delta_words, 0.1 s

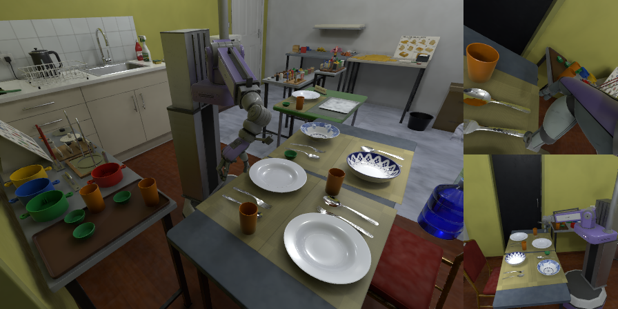R -4 511 685, 0 100 1, -89 0 -46, 78, tips 15 1 122, 24 94 122, 6 94 123, -8 32 78, -18 32 70. Base. Camera 609, -1 53 85, 100 3 0

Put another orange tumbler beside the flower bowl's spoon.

R left 58 up 6 near 20 ccw 3 open 1t500500500i500500500m500500500r500500499l500500501 B500500500
